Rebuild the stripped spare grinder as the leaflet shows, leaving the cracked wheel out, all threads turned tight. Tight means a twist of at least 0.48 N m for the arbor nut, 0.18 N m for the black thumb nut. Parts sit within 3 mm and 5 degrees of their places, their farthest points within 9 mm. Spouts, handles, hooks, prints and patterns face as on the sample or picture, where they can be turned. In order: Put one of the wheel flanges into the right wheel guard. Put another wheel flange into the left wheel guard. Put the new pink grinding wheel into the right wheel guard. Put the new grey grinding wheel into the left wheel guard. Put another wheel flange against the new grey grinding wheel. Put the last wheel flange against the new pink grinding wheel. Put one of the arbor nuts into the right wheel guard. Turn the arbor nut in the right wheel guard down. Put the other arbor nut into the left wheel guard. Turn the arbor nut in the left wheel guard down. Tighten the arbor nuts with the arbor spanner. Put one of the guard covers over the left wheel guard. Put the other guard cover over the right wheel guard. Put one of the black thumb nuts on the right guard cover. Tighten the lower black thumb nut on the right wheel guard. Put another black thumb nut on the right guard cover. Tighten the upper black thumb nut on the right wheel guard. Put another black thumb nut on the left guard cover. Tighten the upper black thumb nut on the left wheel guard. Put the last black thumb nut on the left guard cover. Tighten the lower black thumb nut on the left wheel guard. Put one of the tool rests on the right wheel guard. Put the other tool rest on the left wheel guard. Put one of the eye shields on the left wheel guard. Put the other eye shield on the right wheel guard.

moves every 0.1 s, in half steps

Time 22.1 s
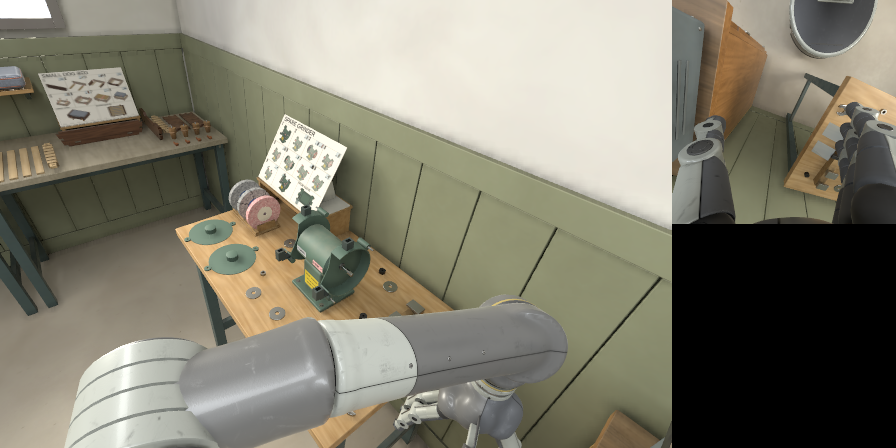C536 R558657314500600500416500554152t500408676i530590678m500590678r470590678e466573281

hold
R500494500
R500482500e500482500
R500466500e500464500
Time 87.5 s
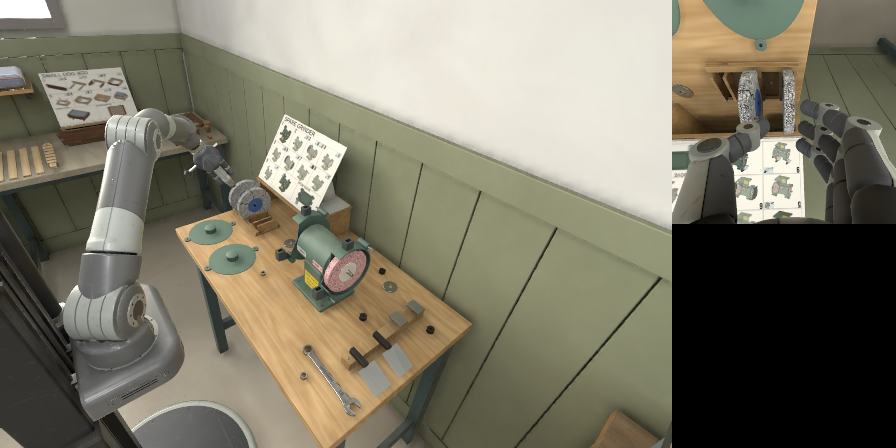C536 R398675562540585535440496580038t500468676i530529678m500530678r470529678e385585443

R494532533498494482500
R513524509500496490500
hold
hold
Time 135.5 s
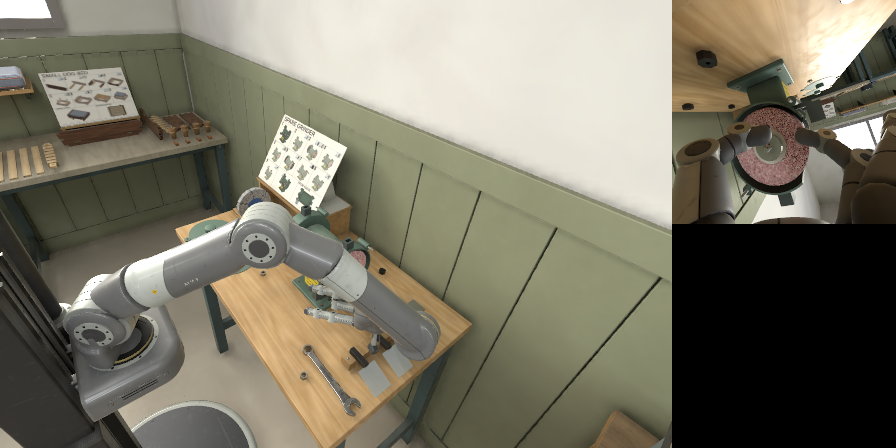C536 R516687415452546574413464465027t500473657i530625657m500524659r470622660e470598376

R474516464467516494500t500499500i500499500m500498500r500503497
R474516464467516494500t500499501i500501499m500505503
R474518464467516494500t500496502
R474518467467516494500
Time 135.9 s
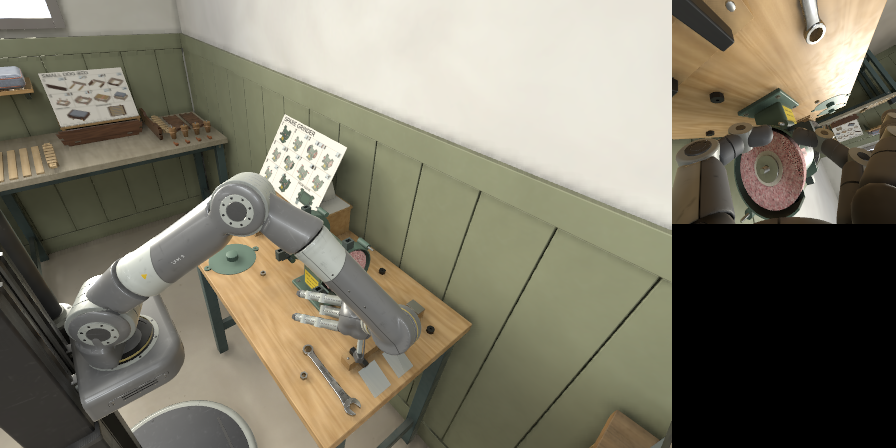C536 R511691406464565566408463486025t500474657i530624657m500522659r470624658e461586383

R476518468469516495500m500503501
R476516468469518495500
R474518467468518497500
R473518469468518497500e455468529
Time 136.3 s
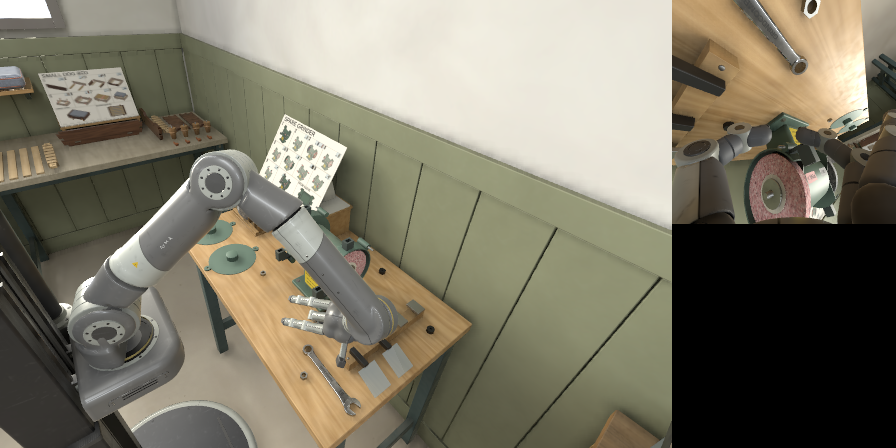C536 R506695399475580554407465508029t500473658i530625657m500525660r470624657e451578391

R475520470467516494500
R475522470467516494500
R473522469467518494500
R471524468467518494500
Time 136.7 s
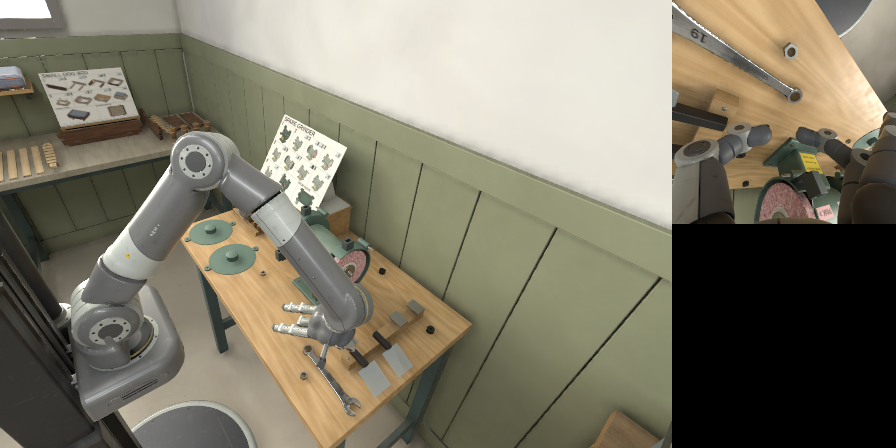C536 R500700391485592536408474528029t500473658i530625657m500525660r470624657e442573397

R468526465467516494500
R468528465469516493500
R468530463470516491500
R466534461470514491500
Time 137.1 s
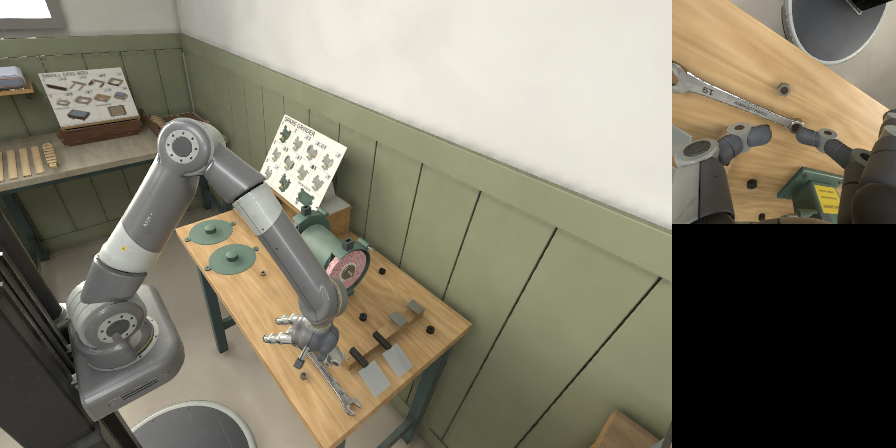C536 R493707383494599515412488545029t500473658i530625657m500525660r470624657e434571405

R471536468474510492500e478512548
R480532476480508491500e488522552
R490520486e493518537
R496506495496500499500e500508514
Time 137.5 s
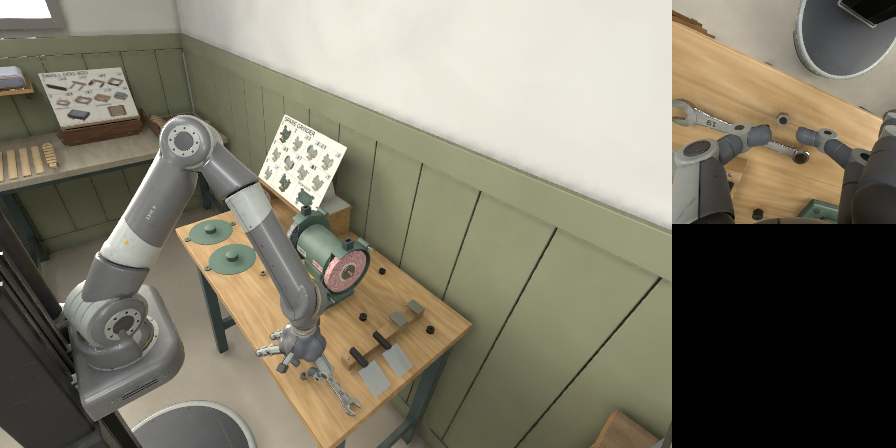C536 R489713377500600501414500551029t500473658i530625657m500525660r470624657e431574414

hold
hold
hold
R500500500500476500500
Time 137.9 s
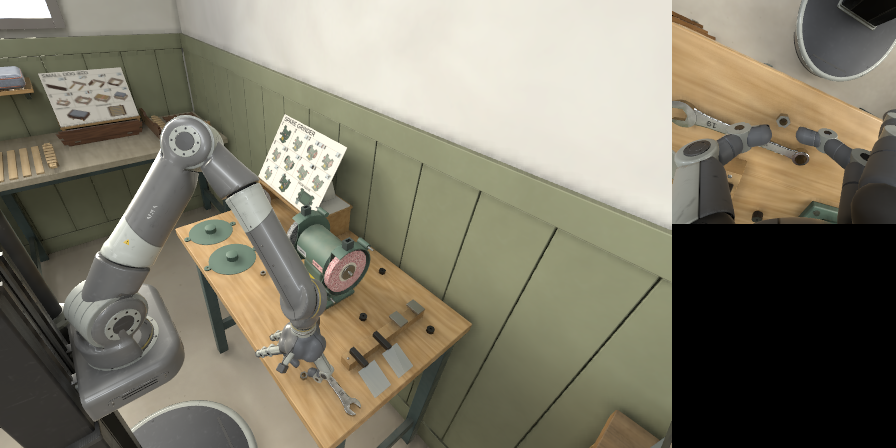C536 R489713377500600500414500551029t500473658i530625657m500525660r470624657e431574415

R500502500500454500500
R500512500500466500500
R497522500
R498526499
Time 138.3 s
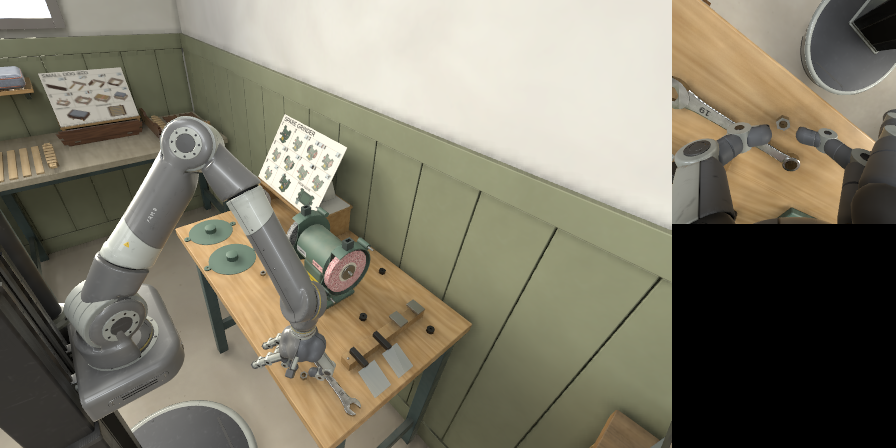C536 R489716377500600500405500531029t500473658i530625657m500525660r470624657e433574412

R500524500
R500522500
R500518500
R500510500
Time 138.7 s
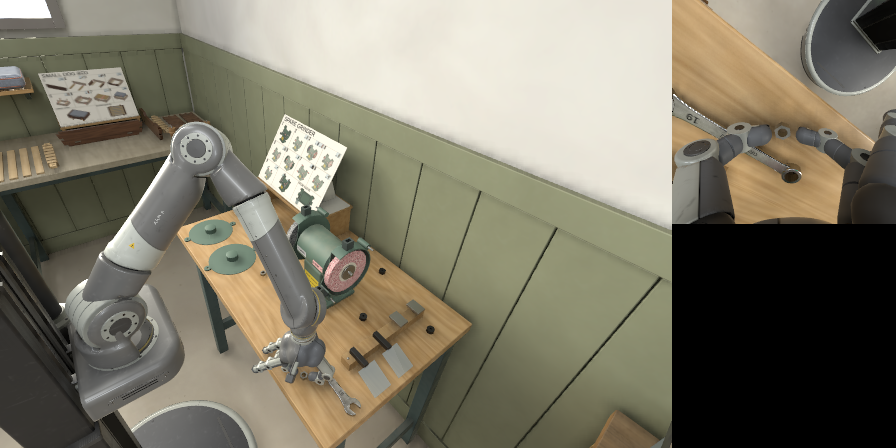C536 R489721377500600500405500531029t500473658i530625657m500525660r470624657e436576413

hold
hold
Rt500506500m500495500
hold
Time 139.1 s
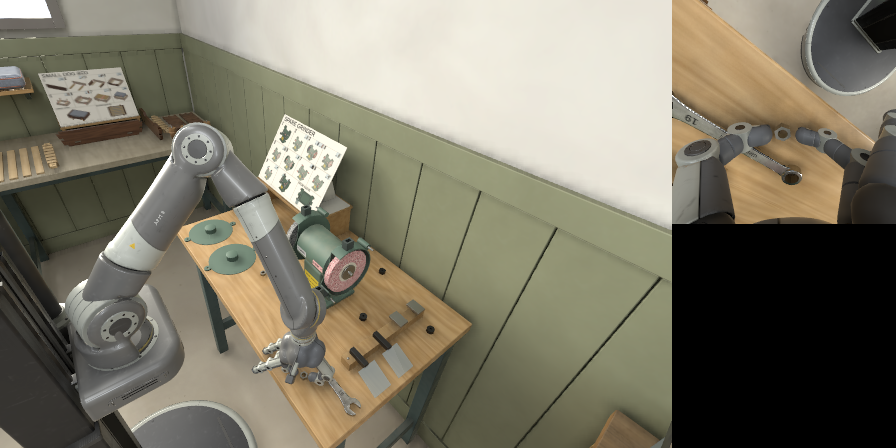C536 R489721377500600500405500531025t500475658i530625657m500523660r470624657e436576413

hold
Rt500503500m500495500
R500502500t500502500m500496500
Rt500502500m500496500
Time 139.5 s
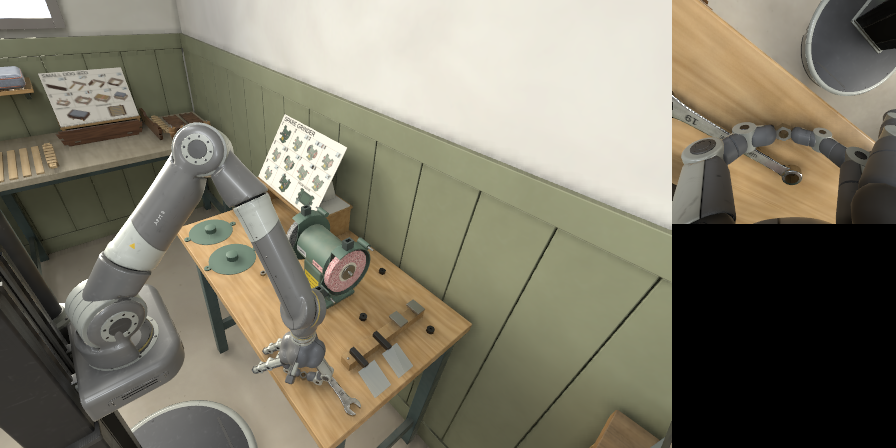C536 R489721377500600500405500531017t500478658i530625657m500519660r470624657e436576413

Rt500499500m500499500
Rt500500499i500497503m500497498r500497503
Rt500502498i500493506m500494497r500493506
Rt500503498i500493506
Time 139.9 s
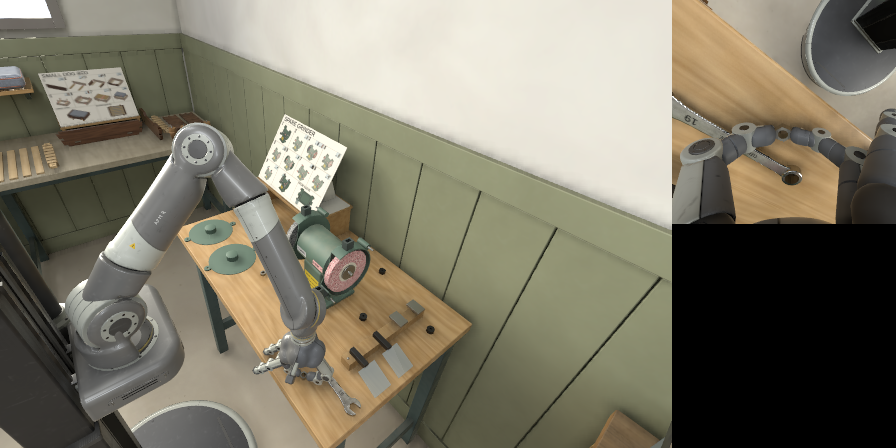C536 R489721377500600500405500531015t500478657i530621661m500517659r470621660e436577413

Rt500504499i500492506m500493498r500492506
R500500500t500504499i500492506r500492506
Ri500492506
Rt500505499i500492505r500492506
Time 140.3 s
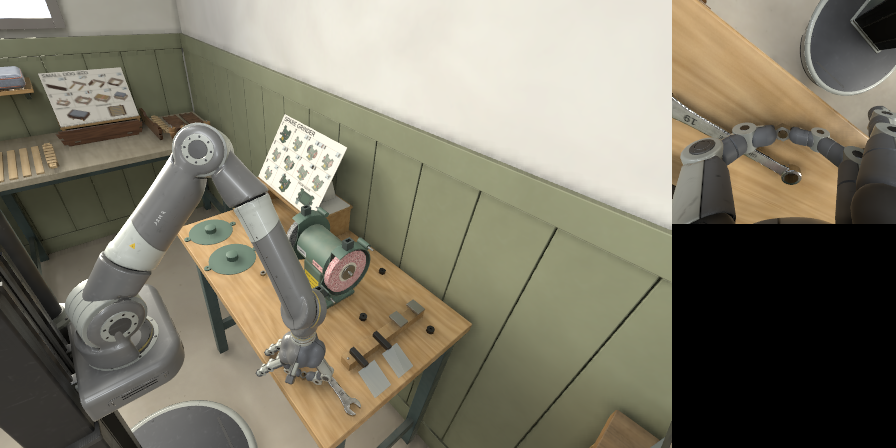C536 R488721377499600501405499531014t500479657i530612667m500516659r470618662e437577413

Rt500505498i500492505m500493497
R500492500t500506498i500493505m500492497r500492506
R500478500i500492505m500491496
R503466502502494497500i500495503r500492505
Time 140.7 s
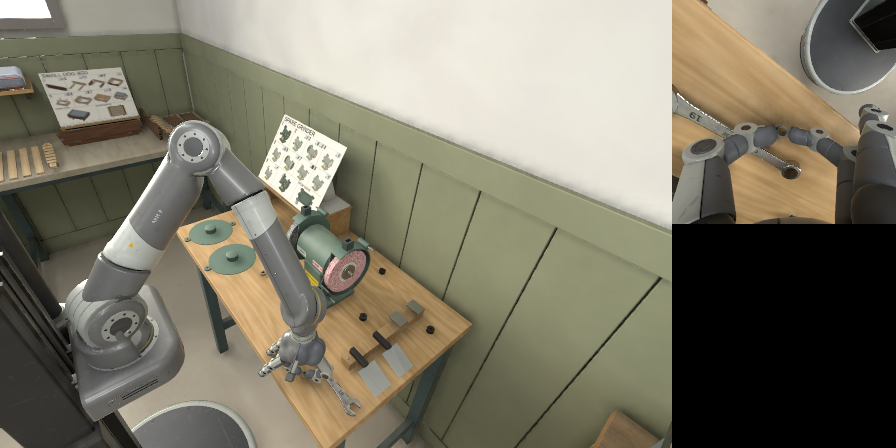C536 R489718377500600501405499530012t500480658i530603673m500515659r470611668e435575412

R510458507510484492500t500506497i500501499r500492505
R516458512516478492500t500507497i500501499m500492496r500492505
R517464517519474491500i500499500r500492505
R517468522518472488500
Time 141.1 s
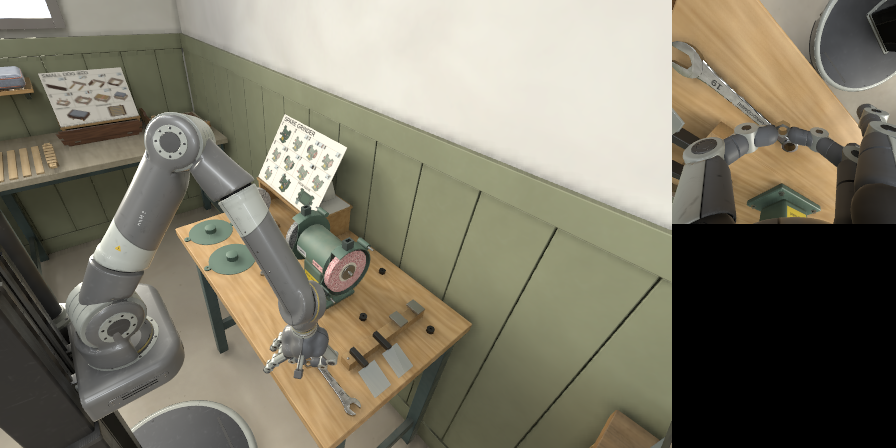C536 R492709380505599513401504513011t500480658i530602673m500515660r470602673e430568403

R515470520518470485500i500497502m500491496
R512472518518470485500i500496502
R513476516515470486500
R513478516513470485500i500499500
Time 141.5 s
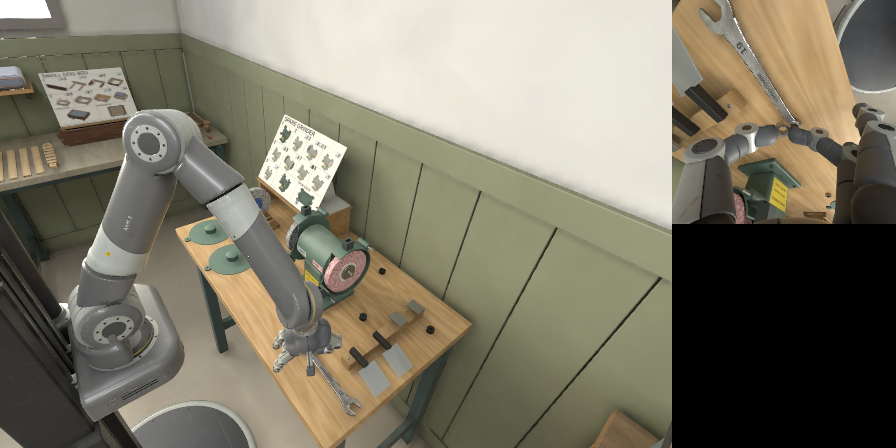C536 R495704385512596526402514491011t500481658i530597676m500515660r470600675e428563392

R510478517513470482500i500499500
R508478516513470482500
R508478513510470483500i500497501
R510480514510470483500
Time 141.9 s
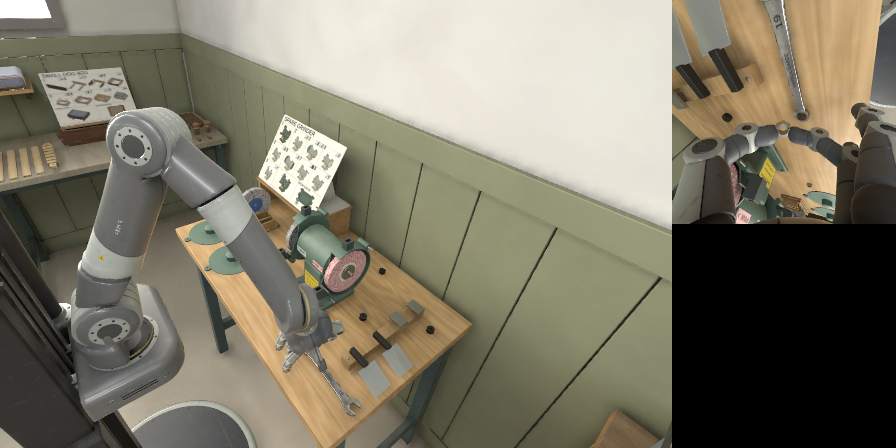C536 R497699389517591537409529470011t500481658i530596676m500515660r470600675e426560385

R510482514511470481500
R511482512509468480500
R509482511508470479500
R508482513507470480500
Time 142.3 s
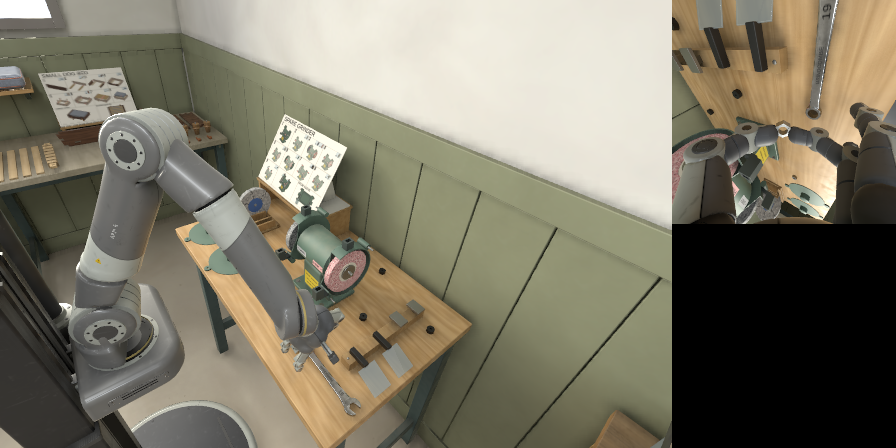C536 R499695392521586547424544453011t500481658i530595676m500515660r470600675e426559380

R506484512507470480500
R508484513508470479500
R508484513506470477500
R508486510505472479500
